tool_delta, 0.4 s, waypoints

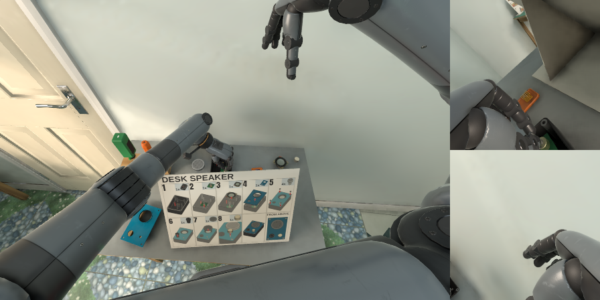R 114 211 390, 0 100 0, -20 0 98, 96, tips 17 -13 122, 29 106 123, 6 107 125, -18 107 121. L 1 694 418, 14 99 -3, -97 14 20, 0, tips 24 -41 122, 25 -59 125, 6 -35 77, -12 -33 67. Base. Head -11 54. Camera 761, 0 81 58, 100 0 0

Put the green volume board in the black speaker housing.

R501500500 L500501502500500500501t500493497i499507498m500500500r500500500 B500500500 E500500
